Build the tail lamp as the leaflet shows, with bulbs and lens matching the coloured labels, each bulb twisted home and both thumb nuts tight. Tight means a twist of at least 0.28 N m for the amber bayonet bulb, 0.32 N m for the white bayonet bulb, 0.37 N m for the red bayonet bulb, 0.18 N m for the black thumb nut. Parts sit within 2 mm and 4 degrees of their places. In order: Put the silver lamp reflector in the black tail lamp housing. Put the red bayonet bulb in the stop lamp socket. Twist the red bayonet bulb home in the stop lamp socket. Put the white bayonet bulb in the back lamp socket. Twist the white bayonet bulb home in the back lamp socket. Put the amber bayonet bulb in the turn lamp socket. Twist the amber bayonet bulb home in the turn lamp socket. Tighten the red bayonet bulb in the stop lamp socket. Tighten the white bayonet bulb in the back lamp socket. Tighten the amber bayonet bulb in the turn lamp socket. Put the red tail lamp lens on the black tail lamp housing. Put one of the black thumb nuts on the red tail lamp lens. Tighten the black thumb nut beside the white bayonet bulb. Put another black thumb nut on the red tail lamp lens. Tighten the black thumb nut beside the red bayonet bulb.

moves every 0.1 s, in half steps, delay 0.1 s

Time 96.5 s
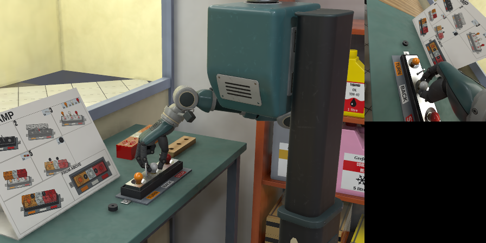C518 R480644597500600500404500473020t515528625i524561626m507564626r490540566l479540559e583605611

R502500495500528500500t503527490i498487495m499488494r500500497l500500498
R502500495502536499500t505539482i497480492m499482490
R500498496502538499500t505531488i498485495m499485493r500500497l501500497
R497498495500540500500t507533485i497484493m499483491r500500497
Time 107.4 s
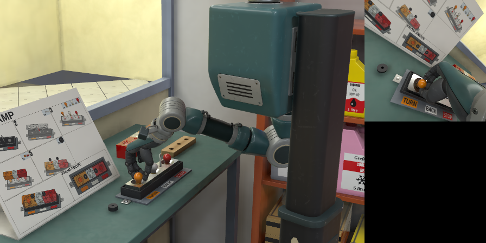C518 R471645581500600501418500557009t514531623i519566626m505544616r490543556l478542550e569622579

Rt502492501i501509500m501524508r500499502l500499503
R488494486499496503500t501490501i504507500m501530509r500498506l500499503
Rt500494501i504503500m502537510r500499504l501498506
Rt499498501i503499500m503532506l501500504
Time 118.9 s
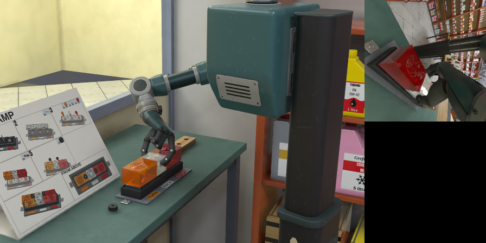C518 R481639598471583452588503452053t516512624i524579625m506579625r490543556l478542551e547574634

R500506496
R501504497
R502502499
R502502499
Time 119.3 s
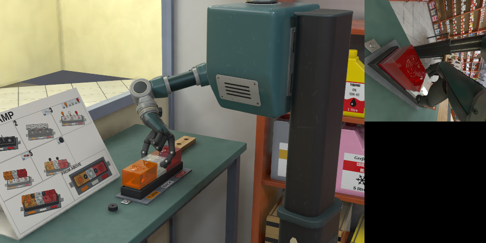C518 R481641598471583452588503452053t516512624i524579625m506579625r490543556l478542551e547575634

R502502499
hold
R502500499499500498500
R501500497500500496500
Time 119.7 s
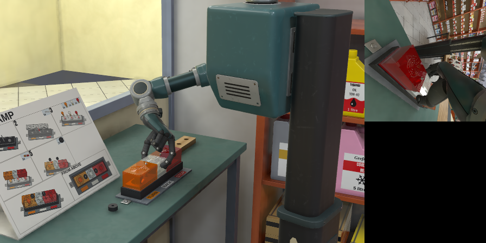C518 R481641598471583452588503452053t515512624i524579625m506579625r490543556l478542551e547575634

R499502498
R499500498501500497500
R499500498
R498502496502500499500
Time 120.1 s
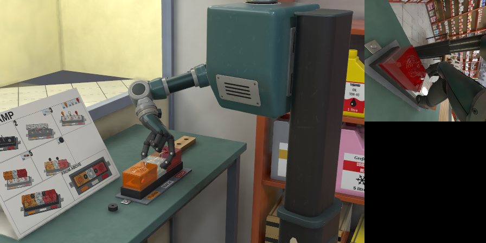C518 R481642598473583452588500452053t515512624i524579625m506579625r490543556l478542551e546575633

hold
R500502496
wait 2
Rt500516498i500492499m499492498
R499496498t500505500i500497500m500497500
Rt500499500i500501500m500501500
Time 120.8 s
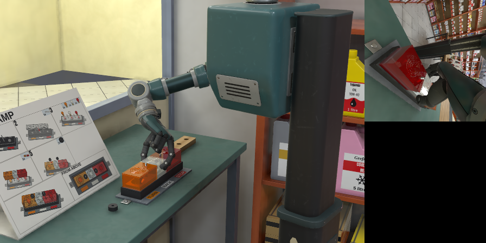C518 R480642598473584452588500452053t515511624i524579625m506579625r490543556l478542551e545575633

Rt500499500i500502500
Rt500499500i500502500m500502500
Rt500498500i500502500m500502500
Rt500495500i500506500m500507500r500499501l500499501
Rt500494500i500507500m500508500r500499502l501497503
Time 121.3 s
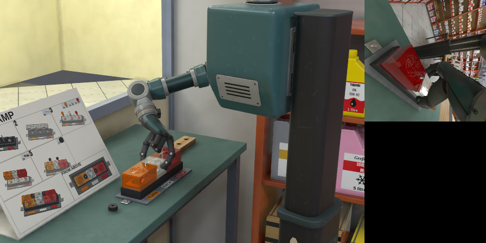C518 R480642598473584452588500452059t515508624i524582626m506582626r490543556l478542551e545575633

Rt500496500r500498506l500498505
Rr500499504
R501500497r500497504l500500503
R503500496r500499505
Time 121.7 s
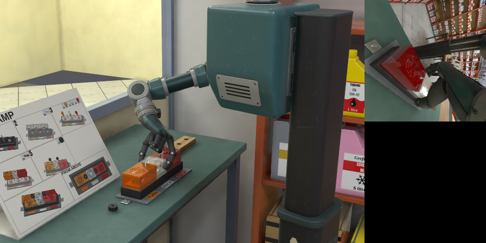C518 R480642598473584452588500452070t515504624i524589626m506590626r490541561l478539556e545575633

Rl501500502
R501500497t500501500
Rl501500502
Rr500500501l500500502
R501486497
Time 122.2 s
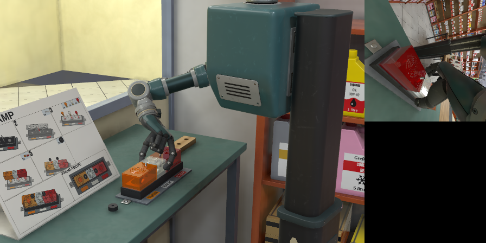C518 R480642598473584452588500452070t515504624i524589626m506590626r490540565l479539558e545575633

R501464497
R489452479500504500500
R469454444500512500500e487488500
R450466413504520498500t500506500i500495500m500494500e466496491
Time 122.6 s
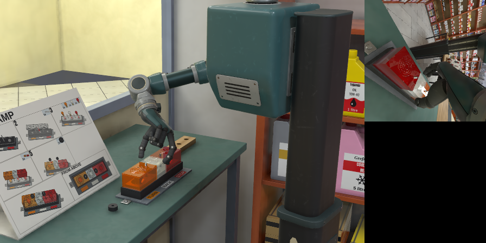C518 R480636597473584453587500451070t515504624i524589626m506590626r490540566l478539559e546573634

R440482398510524493500t500511500i500489500m500489500e449504479
R436494389519524484500t500512500i500489500m500488500e422504466
R432496387530524471500t500501500i499500500m500499499e388490450
R434502390540524461500t500506500i499498500m500497499r500500499l500500499e367480427
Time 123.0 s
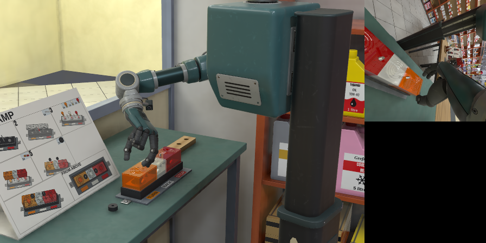C518 R467632576472589464578499437052t515513624i524579626m506580626r490540566l478539559e534573630

R437516397545522456500t499500500i500497500m500497500r500501500l501500500e362482400
R453538423538518464500t500504500m500495500r500501500
R475562457523510479500i500499500m500499500r500500501
R493568483510504493500t501511499i500496499m500496499r500500498l500500499
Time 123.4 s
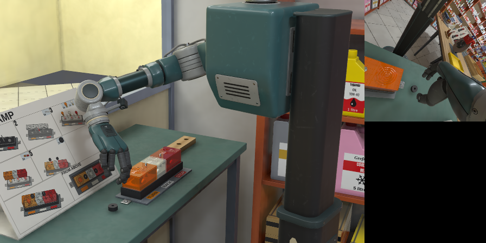C518 R455636556497600495567499426046t515516625i524577626m506577625r490541566l479539559e507570610

R502556495t500501500i500498500m500499500r500499500l500500501e498538470
R502536499t500504499i500496499m500497499r500500499l499500500e506532481
R502516499500500500500t499497500i500501500m500500501r500500501l500500501
Ri500501500
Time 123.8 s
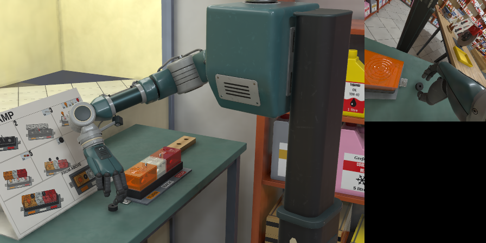C518 R454648555500600499565499424038t515521624i524574625m506574625r490540566l479539560e505578602

hold
hold
R501510497501500502500
R501522497t500499500
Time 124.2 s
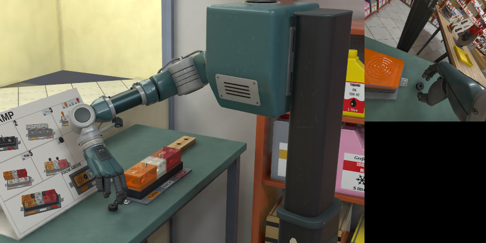C518 R454649555500600500565499424040t515520624i524575625m506574626r490540566l479539560e505578602

R501524497
R501520497
R501512497
hold
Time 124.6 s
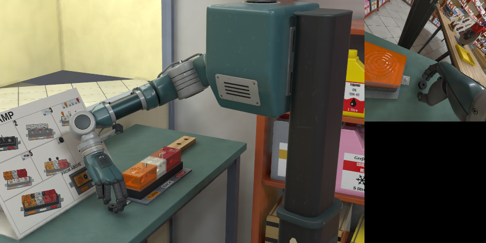C518 R454654554500600500565500424041t515519624i524575625m506574626r490540566l479539560e505580600

hold
R502502499t500502500i500498500m500496499
Rt500508500i500492500m500491499
R502502499t500512500i500488500m500487500
Rt500511500i500488500m500489500
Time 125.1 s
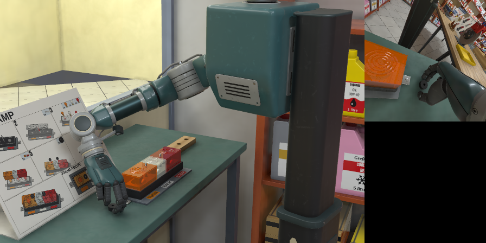C518 R454654554500600500565500424031t515523624i524570625m506569625r490540566l479539560e505580599

Rt500509500i500495500m500495500
Rt500499500i500499500m500499499
Rt501507498i499497499m500496498r500500499l500500499
R501496497t501514495i499493497m499492496r500500497l500500497
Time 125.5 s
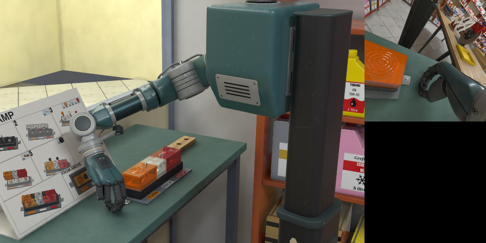C518 R454654554500600500565500424021t515528625i524564626m506563626r490540566l479539560e506580599

R501476497t502520493i499491497m499490496l501500497
R502452499r500500497
R502422499i498491497m500490496r500500497l501501497
R499400503500496500500i498490497m500489496e493452531
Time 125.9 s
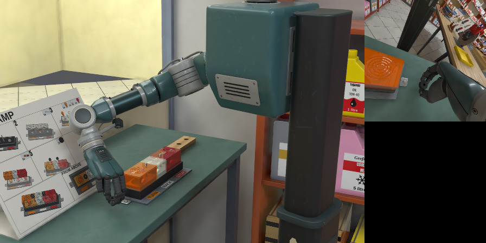C518 R455647554500600500565500424017t515530624i524563625m506563625r490540563l479539557e506579602

R490398519500478500500t501517495r500500497e479440516
R484410542502458499500r500500497l500500498
R503446566502432499500
R532482587501414497500t502519494m500490496r500501497l500500498e496462513
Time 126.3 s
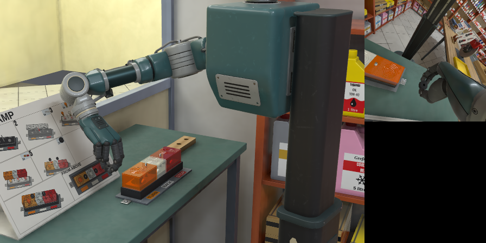C518 R452627561499600500581501441018t515529624i524562625m506562625r491540559l479540554e502567606

R561498592501410497500e517454541
R579500587501414497500e535454558
R583504576501424497500i499492498r499501499l500501499e541464557
R571506562501438497500e533458546
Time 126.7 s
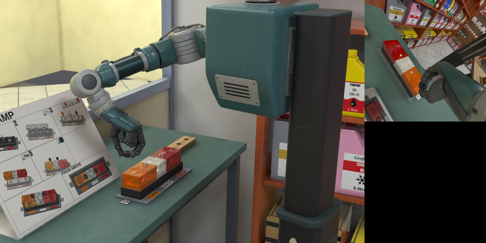C518 R465626580499600500600501502018t515529624i524562625m507562625r491541557l479540552e505558614

R548512540501458497500e522468529
R526518520501478497500r500501499l500501499e511490512
R510514506
R503506501500498500500
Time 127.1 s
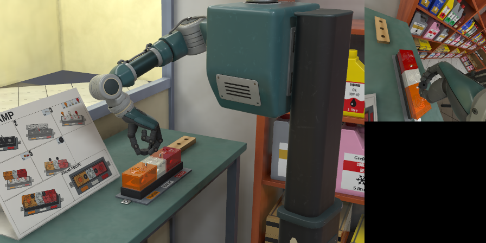C518 R474629588500600500596500528018t515529624i524562625m507562625r490542556l478542551e511552621

hold
hold
R502508495
R501516493
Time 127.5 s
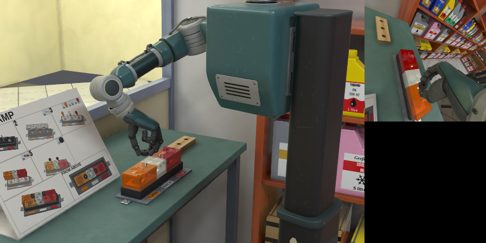C518 R474630589500600500596500529018t515529624i524562625m507562625r490542556l478542551e511552621

R501518493
R502518495
R502514495
R502508495
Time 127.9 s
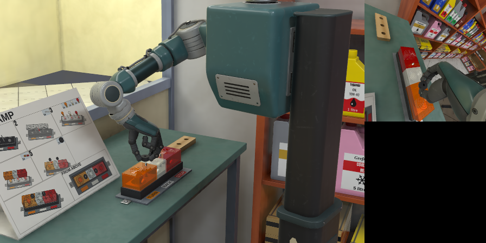C518 R475634588500600500596500528018t515529624i524562625m507562625r490542556l478542551e511555620

R501504497
R501504497
R499504498
R499504498
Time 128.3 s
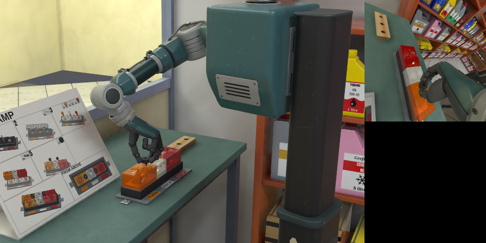C518 R475635588500600500596500528018t515529624i524562625m507562625r490542556l478542551e511556620

hold
R501504497
R501506497
R501508497
hold
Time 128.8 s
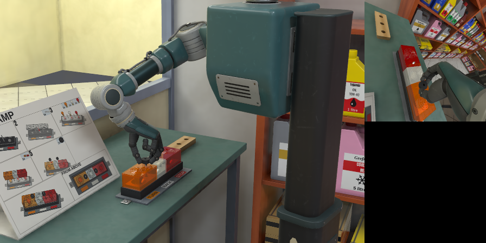C518 R475635588500600500596500528018t515529624i524562625m507562625r490542556l478542551e511556620

hold
R496500497500550500500
R495500498500598500500e527522517
R496500500500618500500i498490497r500501500
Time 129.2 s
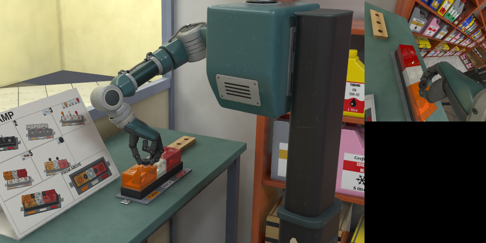C518 R475636588500600500599500515017t515530624i524563625m507562625r490542556l478542551e512558620

R496500500501620502500e558522537
R498500501501620502500e571514544
R498500501501620502500
R498500501501620502500e595510548
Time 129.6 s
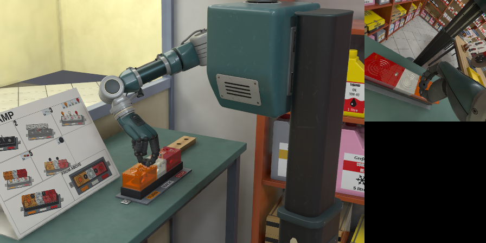C518 R474636588500600500575500434017t515531624i524563626m507563626r490543556l478542551e523562628

R500500500501620502500
R500500500501620502500e604498539
R500500500499616503500
R500500500499600503500e573478523
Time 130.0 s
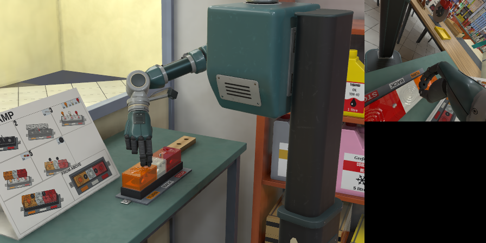C518 R474636588501600501496501400017t515530624i524563626m507563625r490543556l478542551e544563637

R500500500501582502500
R500500500503572501500
R502500499501570502500e537494506
R503500496501568502500e546532497
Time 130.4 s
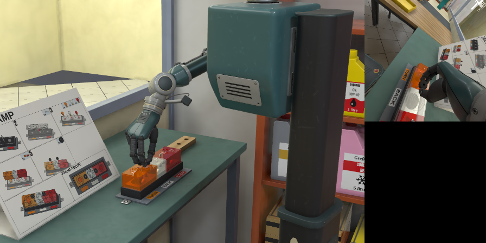C518 R475636588501600500436501423017t515530624i524563626m507562625r490543556l478542551e556558641

R503500496500568500500e553568486
R501502497500570500500e550586474
R501502497502578499500
R502502499503588501500
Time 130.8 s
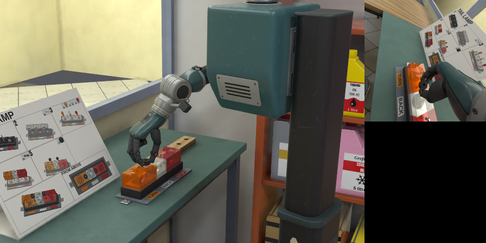C518 R475636588501600499407500464017t515530624i524562625m507562625r490543556l478542551e566570639

R501502497503598501500t504518494i498490496
R499502498502608499500
R499502498502616499500
R499502498504618498500e422572437
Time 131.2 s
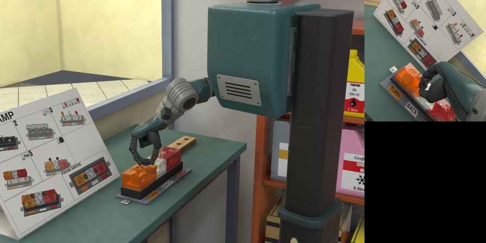C518 R475636589500600499406500535017t516529624i524562625m507562625r490543556l478542551e565586630

R501500497504594498500t501510498i499496499m499496499
R501500497504548498500t500501500i500501500m500501500
Rt500499500m500502500
Ri500502500m501502500
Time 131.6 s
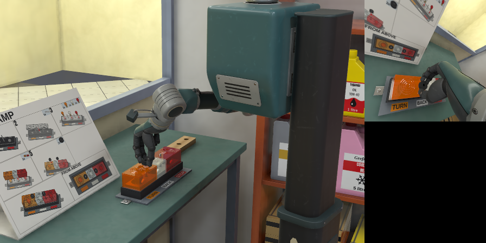C518 R475636589499600500446500584019t515528624i524562625m506562625r490543556l478542551e553598619

Rt501499500i500503500m500502500
Rt500498500i500503500m500503500
R500500496500500500500t500494500i500507500m500508500r500498503l500499503
Rt499494500r500497504
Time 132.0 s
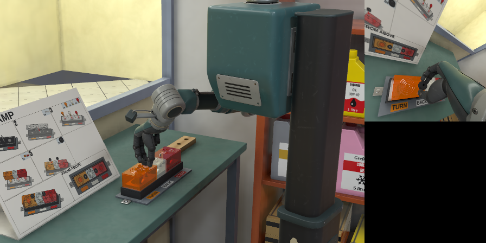C518 R475636589500600500447500585024t516526624i524565625m507564625r490543556l478542551e553598619

Rt500497500r500498506l501498506
Ri500502500l500499504
R501498497500474500500t500501500m499501500l500500503e515478524
R501498497500426500500r500500502l500500502
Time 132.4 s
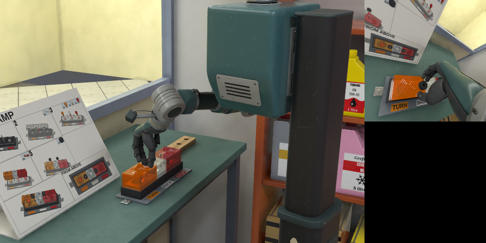C518 R475636589500600500447500585035t515521624i524571625m507571625r490540562l479540556e553598619

R504496498499394498500r500500502
R505496497497384499500r500500502e568412566
R501498497498386501500r500500502l500500501
R498498496498396501500r500500502
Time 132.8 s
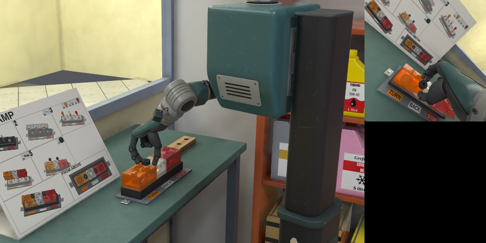C518 R475636588501600500405501532035t515522624i524571625m506572625r490541564l478540558e564584631

R498498496496404502500
R498496496496414502500l501499501e484424531
R497496499498426501500
R497496499498430501500
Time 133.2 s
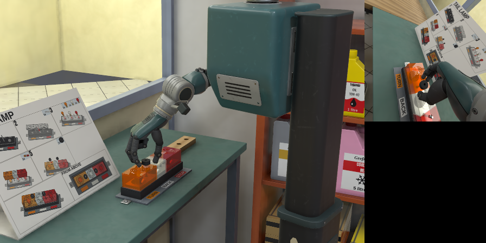C518 R475636588501600501408501461035t515522624i524571625m506572625r490540566l478540559e565568639

R499498498497430499500
R497498499498428501500
R498498496498426501500e453492495
R498498496500418500500
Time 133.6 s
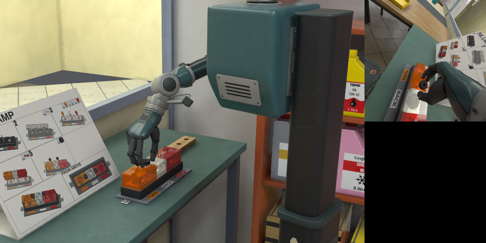C518 R475636588500600500440500420035t515522624i524571625m506572625r490540566l479539560e557562641

R498498496500400500500
R498500496499388498500
R498500496499382498500e397504463
R498498496499382498500
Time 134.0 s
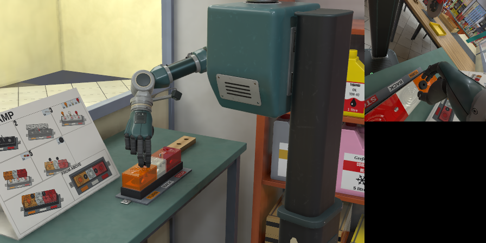C518 R474636588500600500507500400035t515522624i524571625m506572625r490540566l479539560e542563636

R501498497502382499500e402488454
R501500497502382499500
R499500498502380499500
R499500498502380499500t500505500i499496501m500495500e435480457
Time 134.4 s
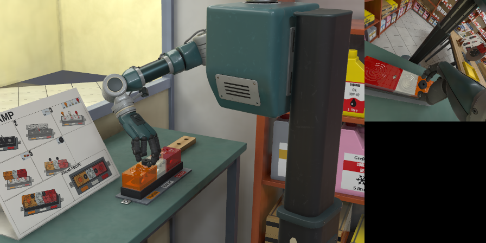C518 R474636588500600499582500442035t515522624i524571625m506572625r490540566l479539560e522561627

R501500497502382499500t500511500i499491501m500489500
R501500497502404499500t500512500i500489500m500488500
R499500498503448501500t500504499i500497499m500498499
R498500501503504501500t500509497i499495498m500497498r500500498l500501498e496496497
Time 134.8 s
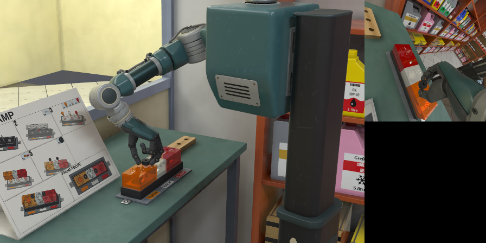C518 R474636587501600499598500521020t515530625i524566626m506564626r490540566l479539560e511558620

R498500501503564501500t501516494i498492497m500494496r500500497l500500497e514510510
R500500500503604501500t502518494i498491497m500492496l501500497
R502498499503616501500t503517495i498489497m500490496r500500497l501500497e552522534
R502498499501618502500r500500497
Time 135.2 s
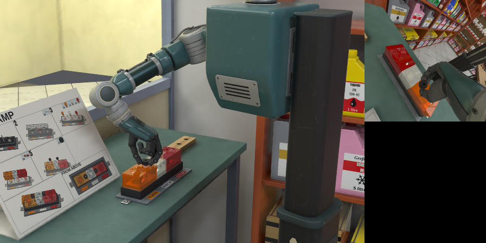C518 R474636588500600500599500485018t514532623i524565625m506564625r490540563l479539557e515560622

R501498497501618502500i499490497l500500498e575516544
R501498497501618502500r500500497l500500498
R501498497501618502500e596506545
R503498496501618502500t503518494m499492497r500500497l500501498
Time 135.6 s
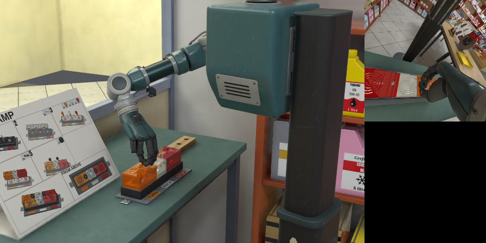C518 R474636588500600501551500414018t514531624i524564625m506563625r491540560l479539554e530563632

R503498496501618502500e602496535
R503498496499610503500e589484528
R503498496499590503500t504518494r499501499l500501499e563472521
R500498496501576502500
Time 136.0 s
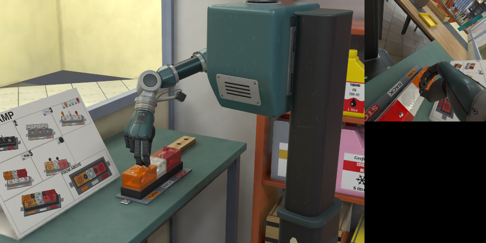C518 R475636588501600501467501405017t514531624i524564625m506563625r491540558l479540552e550561639

R502498495501570502500
R503498494501568502500r500501499l500501499e544514502
R503498492500568500500e554556490
R503498492500568500500e556584478
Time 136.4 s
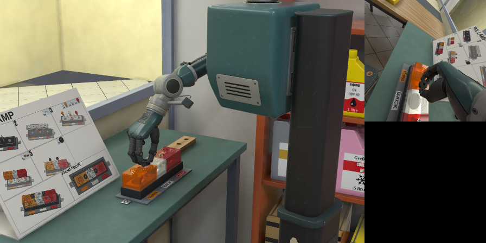C518 R475636588501600500423501436017t515531624i524564625m506563625r490541557l478541552e559559641

R502500495501574502500r500502499
R502500495503584501500
R500500496503592501500
R500500496503604501500
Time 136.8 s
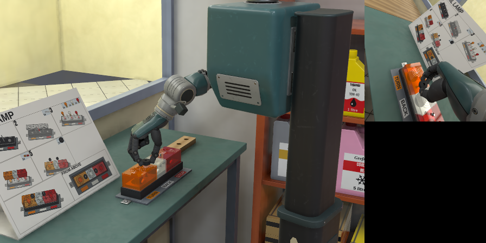C518 R475636588501600500401501487017t514531624i524564625m505563625r490543556l478542551e567575636

R498500496503614501500
R498500496502618499500e434584433
R498498496502610499500t504514496i499493498m500494498e422564437
R498498496504570498500t501505499i499498500m500498500
